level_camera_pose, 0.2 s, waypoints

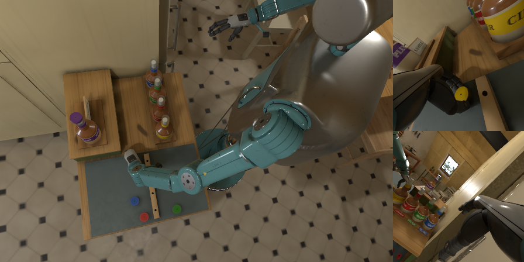R 241 862 721, -47 88 -11, -86 -48 -19, 96, tips 15 -12 123, 21 106 124, 4 106 125. L -122 1172 216, -1 100 0, 58 0 -81, 32, tips 15 -21 124, 24 -69 125, 7 -69 125. Base. Camera 1194, 14 94 30, 99 -15 0
R560716430453588489414452481096t500500500i500500500m500500500 L470793304499600500558500419032t500500500i500500500m500500500 B500500500

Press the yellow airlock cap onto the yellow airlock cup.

L470790304499600500558500419018t503471491i498516496m499514495
